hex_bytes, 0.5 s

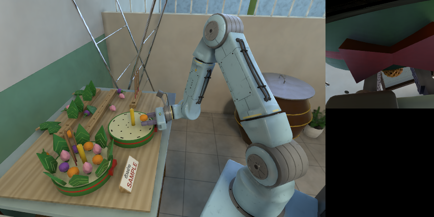R -76 471 624, -98 14 -11, 12 2 -99, 35. Base. Camera 547, 0 56 83, 100 -1 0

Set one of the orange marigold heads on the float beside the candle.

7FE7E476F80080080083D800800800
